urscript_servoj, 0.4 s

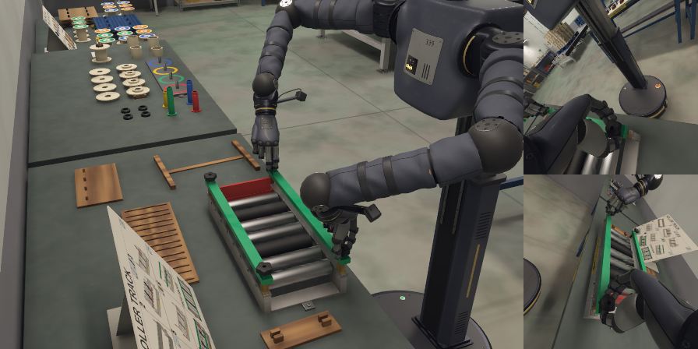R joints 85 55 -114 109 93 -29 -25, 461 -164 116, 0 -1 -100, 34 94 -1, 27, tips 15 25 124, 24 68 125, 6 67 125, -10 42 56, -22 42 51. L joints 78 48 -101 80 121 -82 -116, 461 260 115, 0 0 -100, 77 64 0, 28, tips 15 -25 124, 24 -68 126, 6 -67 125, -10 -43 56, -22 -42 50. Torso joints 828. Base. Camera 942 1092 830, -29 -82 -49, -94 35 -2
servoj([1.4832, 0.9675, -1.9968, 1.8948, 1.6259, -0.5136, -0.4326]) # right
rq_move(183) # right
set_thumb([0.015, 0.025, 0.124]) # right
set_index([0.024, 0.068, 0.125]) # right
set_middle([0.006, 0.067, 0.125]) # right
set_ring([-0.010, 0.042, 0.056]) # right
set_little([-0.022, 0.042, 0.051]) # right
servoj([1.3566, 0.8441, -1.7632, 1.3980, 2.1074, -1.4382, -2.0233]) # left
rq_move(182) # left
set_thumb([0.015, -0.025, 0.124]) # left
set_index([0.024, -0.068, 0.126]) # left
set_middle([0.006, -0.067, 0.125]) # left
set_ring([-0.010, -0.043, 0.056]) # left
set_little([-0.022, -0.042, 0.050]) # left
set_torso([0.828])
set_base([0.000, 0.000, 0.0000])

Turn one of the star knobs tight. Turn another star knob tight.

servoj([1.2049, 1.0328, -1.7003, 2.0722, 0.8274, -0.7114, 0.5863]) # right
rq_move(222) # right
set_thumb([0.016, 0.036, 0.122]) # right
set_index([0.023, 0.062, 0.124]) # right
set_middle([0.007, 0.061, 0.123]) # right
set_ring([-0.010, 0.043, 0.055]) # right
set_little([-0.021, 0.042, 0.051]) # right
servoj([1.4023, 0.7192, -1.8262, 1.3621, 1.9889, -1.6401, -2.3715]) # left
rq_move(222) # left
set_thumb([0.016, -0.034, 0.122]) # left
set_index([0.024, -0.062, 0.124]) # left
set_middle([0.006, -0.063, 0.124]) # left
set_torso([0.827])
set_base([0.000, 0.000, -0.0001])
